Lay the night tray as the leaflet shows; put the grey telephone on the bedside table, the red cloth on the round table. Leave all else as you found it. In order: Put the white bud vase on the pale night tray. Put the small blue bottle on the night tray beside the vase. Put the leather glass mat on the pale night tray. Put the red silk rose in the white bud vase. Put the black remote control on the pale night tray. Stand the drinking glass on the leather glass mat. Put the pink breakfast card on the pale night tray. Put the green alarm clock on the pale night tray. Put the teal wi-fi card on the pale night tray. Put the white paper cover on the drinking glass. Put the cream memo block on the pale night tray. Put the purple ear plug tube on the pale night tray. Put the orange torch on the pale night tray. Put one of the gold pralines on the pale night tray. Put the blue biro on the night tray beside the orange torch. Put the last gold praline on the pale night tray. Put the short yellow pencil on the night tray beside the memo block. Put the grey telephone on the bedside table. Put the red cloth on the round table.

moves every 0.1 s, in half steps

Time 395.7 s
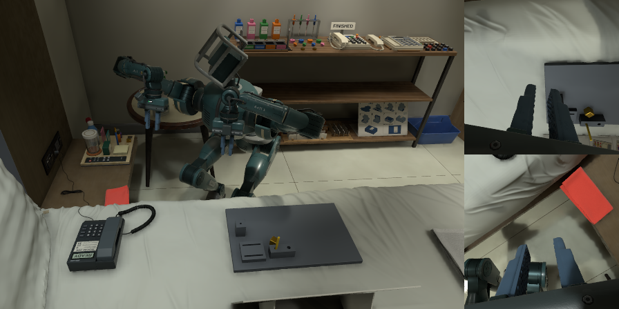C536 R427685546494597475403500523030e384649616 L503685507497597474599500487016e576652512

B499505569
B499505573
B499506574
B500506572
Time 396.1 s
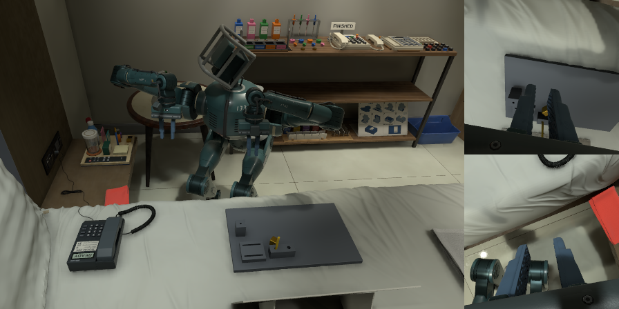C536 R445685529500597474400500502030e389649590 L528685508502597474600500508016e599652529

B500505567
B500504559
B500504549
B500503535
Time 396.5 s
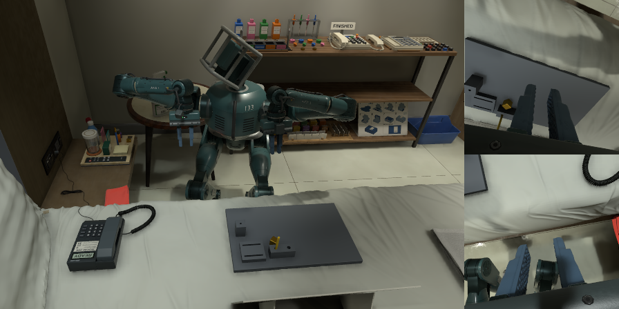C536 R462685520504597474401500485030e397649568 L547685512506597475597500525016e615652546

B500502520
B500501509
B500501511
B501501524
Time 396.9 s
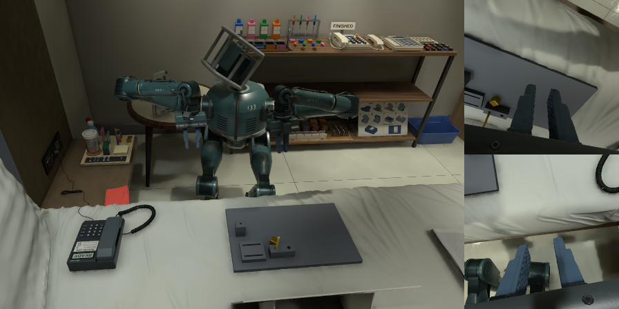C536 R468685517505597475402500480030e400649563 L554685514508597475595500530016e618652550

B501502540
R500500498 B502504552
B502505562
B503505570
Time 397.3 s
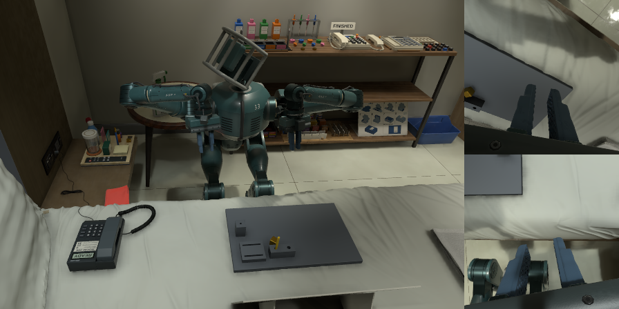C536 R485685510509597476406500465030e410649546 L570685521512597477590500544016e628652566

B502505574
B502505574
B502505571
B503505566
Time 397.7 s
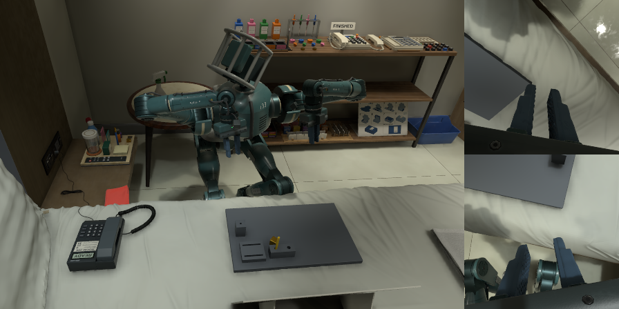C536 R510685506514597478416500446030e429649525 L590685535516597480578500562016e638652591

B502504557
B502503546
B501502532
B501501517
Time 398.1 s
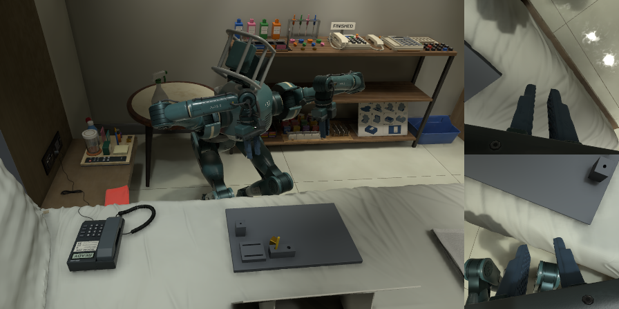C536 R527685506517597481425500434030e444649513 L602685546519597482568500573016e641652608

hold
hold
hold
hold
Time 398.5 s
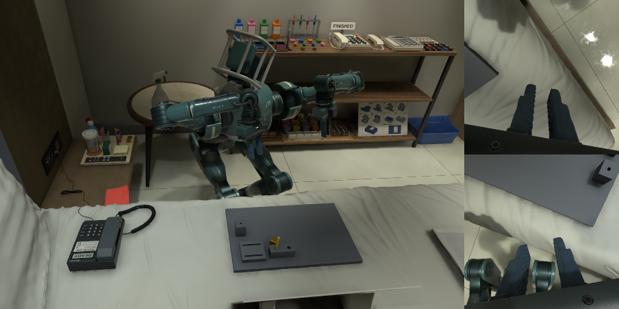C536 R528685506517597481425500434030e445649512 L603685546519597482568500573016e641652609

hold
R503504486500504500497 L500500500500500500518
R505512468500508500496
R510520445500514500500
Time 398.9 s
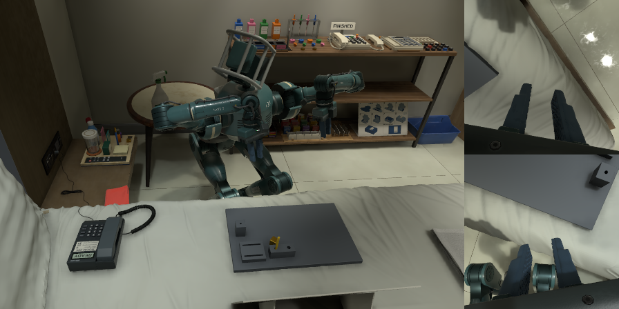C536 R528687501517597480423500437026e446650511 L603685546519597482568500574031e641652609

R514526427500520500497
R517532412500524500500e524510485
R518536401500526498497e530510484
R518536398500526498500e535514481
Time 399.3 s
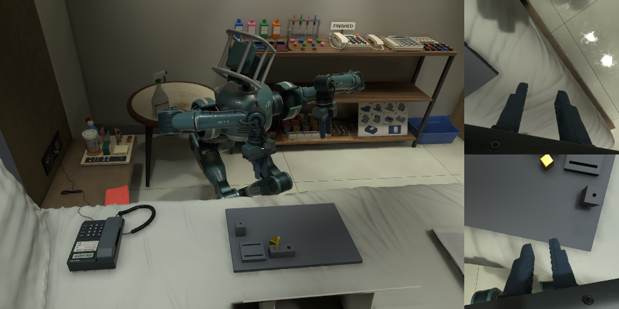C536 R532693485514597478414501449020e451652508 L603685546519597482568500574034e641652609

R518536398498526500500e541516480
R518538398498526500500e547516480
R518538398498528498500e553516481
R520536398498528498500e559518482
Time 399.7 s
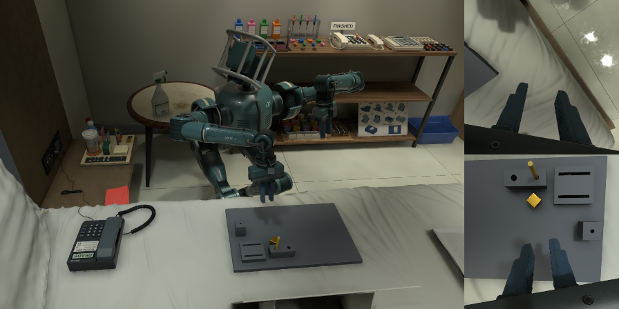C536 R536702460509597476405501470020e461655504 L603685546519597482568500574034e641652609

R520534400498526500500e567522482
R518532408500524500500e571526485
R514530417500522498500e566526490
R512522437498516498500
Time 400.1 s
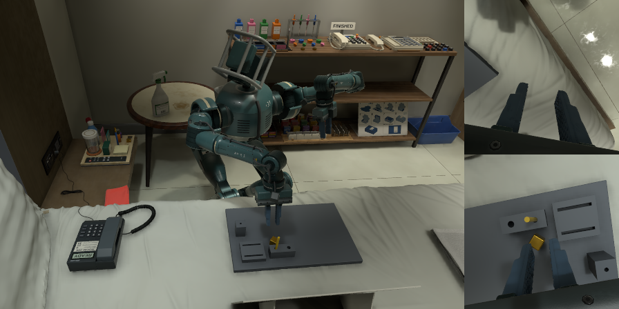C536 R540709442505597475401502487020e476661501 L603685546519597482568500574034e641652609

R509514459498510500500
R506506481498506500500
hold
hold
hold
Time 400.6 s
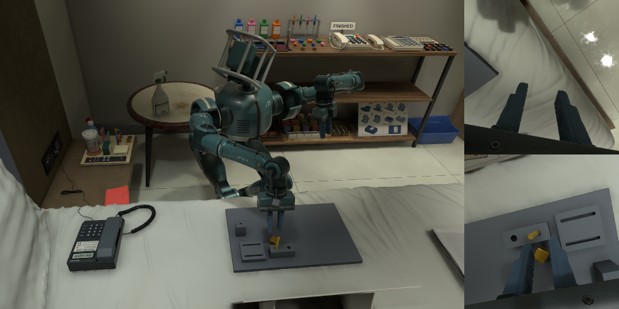C536 R541710438504597474400502490020e481663500 L603685546519597482568500574034e641652609

R508500493505498505500
R515504489510498508500
R519518490512498509500
R515530489510498508500
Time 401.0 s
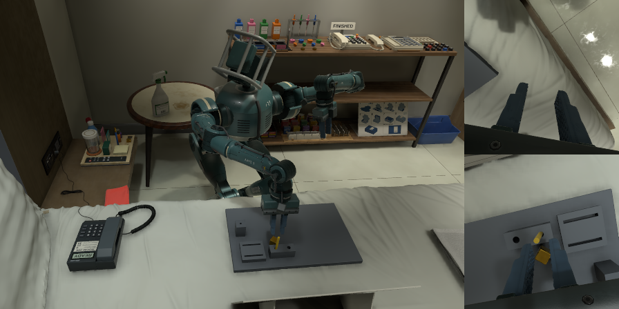C536 R543711436501598479401499490020e492666502 L603685546519597482568500574034e641652609

R508536492507498506500
R503534495
R499526494
R499516496
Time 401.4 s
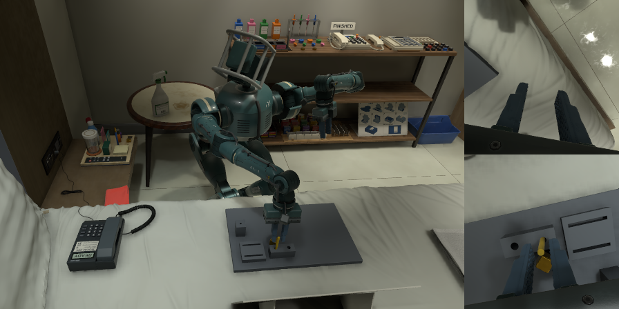C536 R544718435498599483401496488020e499671502 L603685546519597482568500574034e641652609

R500506498
hold
hold
hold
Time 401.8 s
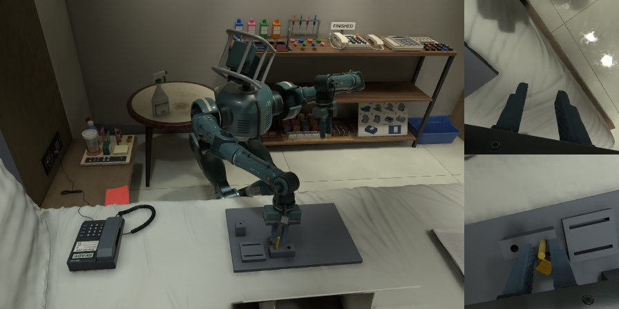C536 R544719434498599483401496488020e499671502 L603685546519597482568500574034e641652609

R498500500500500500497
hold
R500500500
R502500500500500500497
